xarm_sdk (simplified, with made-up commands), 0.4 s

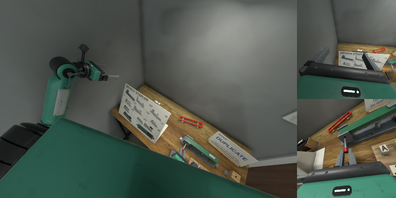R 331 -146 63, 83 -12 -54, -34 -88 -34, 14. L 492 376 474, 77 -29 -57, -41 -91 -9, 110. Base. Camera 123 25 836, 57 19 -80, 32 -95 0
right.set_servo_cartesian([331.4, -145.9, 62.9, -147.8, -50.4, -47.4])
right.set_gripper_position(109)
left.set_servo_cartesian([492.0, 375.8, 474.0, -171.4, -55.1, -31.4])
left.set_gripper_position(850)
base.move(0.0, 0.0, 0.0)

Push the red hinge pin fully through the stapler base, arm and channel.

right.set_servo_cartesian([340.4, -148.4, 62.8, -147.9, -50.4, -46.8])
right.set_gripper_position(0)
left.set_servo_cartesian([492.0, 375.9, 474.0, -171.4, -55.0, -31.4])
base.move(0.0, 0.2, 0.0)
